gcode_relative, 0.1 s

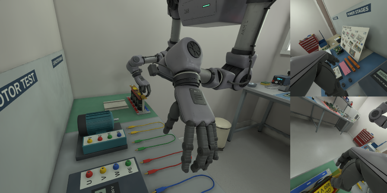R 196 -302 134, 0 0 -100, -50 86 -1, 36, tips 18 22 124, 23 73 125, 5 73 125, -11 40 66, -27 38 60. L 357 348 275, 20 -1 -98, -9 -100 -1, 96, tips 15 12 123, 26 -105 124, 5 -106 125, -16 -106 122, -40 -102 103. Base. Camera 516 551 499, -33 -86 -39, -94 35 2

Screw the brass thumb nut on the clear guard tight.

T1 G91 G1 X6.8 Y2.9 Z-0.3 A0.0 B0.0 C0.0 S37.9
T1 M100 (thumb) -1.0 -1.0 -0.1
